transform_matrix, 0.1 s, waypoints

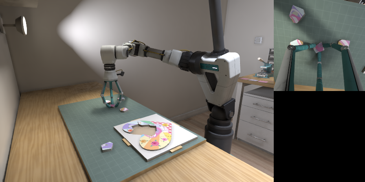R 607 -238 829, 0 0 -100, 25 97 0, 29, tips 0 -22 199, 18 10 199, -18 11 199. Base. Camera 850 628 1169, -40 -87 -28, -90 43 -3
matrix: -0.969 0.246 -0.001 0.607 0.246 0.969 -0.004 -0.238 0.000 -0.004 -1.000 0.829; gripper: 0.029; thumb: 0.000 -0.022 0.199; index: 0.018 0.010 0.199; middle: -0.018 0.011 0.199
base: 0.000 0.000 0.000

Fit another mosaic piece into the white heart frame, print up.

matrix: -0.968 0.249 0.000 0.605 0.249 0.968 -0.004 -0.224 -0.001 -0.004 -1.000 0.851; gripper: 0.015; thumb: 0.000 -0.015 0.197; index: 0.008 0.005 0.196; middle: -0.008 0.004 0.196
